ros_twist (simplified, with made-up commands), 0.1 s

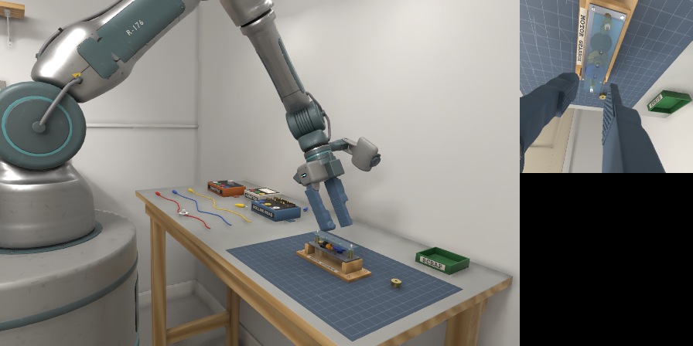R 607 -89 103, 14 -45 -88, 99 3 15, 36. Base. Camera 35 -644 344, 52 84 -17, 85 -52 4

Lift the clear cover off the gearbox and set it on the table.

twist: {linear: {x: 0.003, y: 0.002, z: -0.037}, angular: {x: 0.00, y: 0.00, z: 0.00}}
gripper: {position: 0.036}
cmd_vel: {linear: {x: 0.000, y: 0.000}, angular: {z: 0.00}}
